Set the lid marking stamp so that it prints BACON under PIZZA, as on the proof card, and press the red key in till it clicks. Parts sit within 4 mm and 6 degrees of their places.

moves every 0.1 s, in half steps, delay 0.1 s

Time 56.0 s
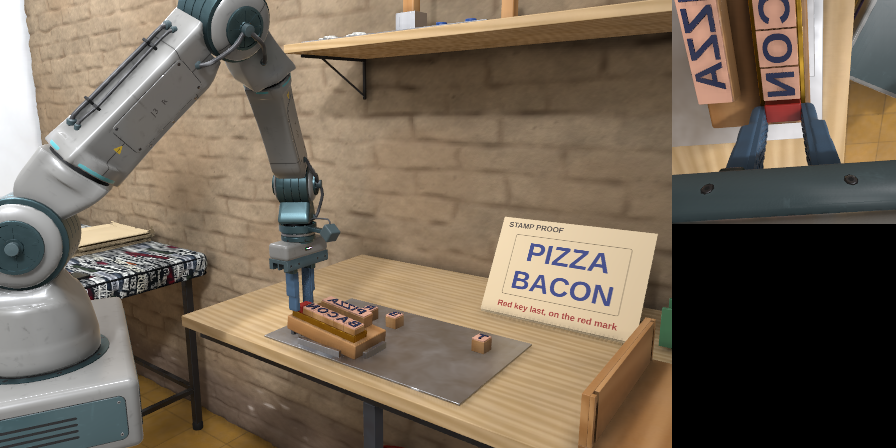C511 R481586503500600500436500423027e463465444

R498502499
R500518500
R501522498
R501518498
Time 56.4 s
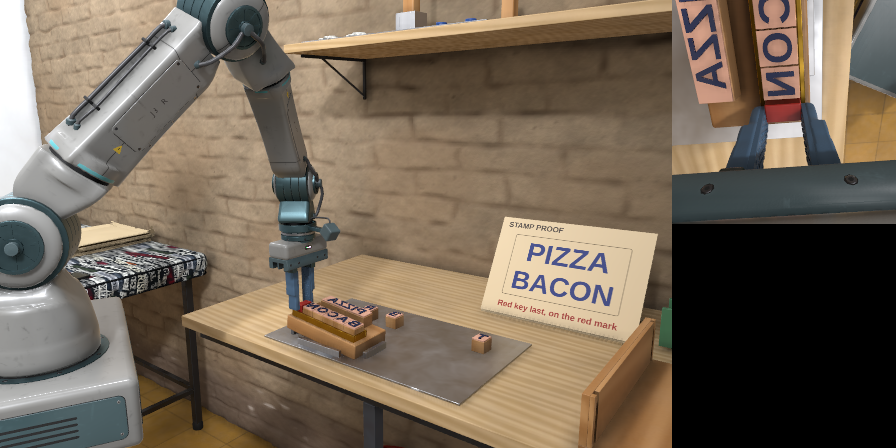C511 R481588503500600500436500423027e463465445

R500514500
R500516500
R500518500
R500520500
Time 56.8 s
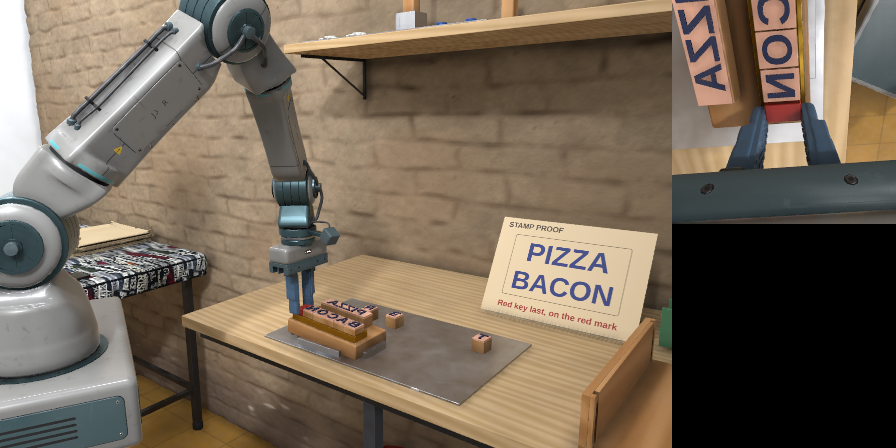C511 R481589503500600500436500423027e464466445

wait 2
R500508500
R501498498
R503496497
R506496493
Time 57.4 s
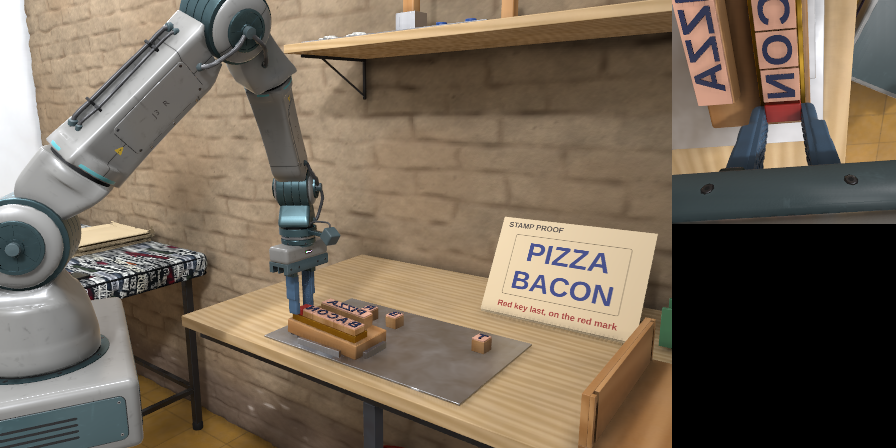C511 R481589503500600500436500423027e464466445

R505500495
R503504497
R502508499
R500510500
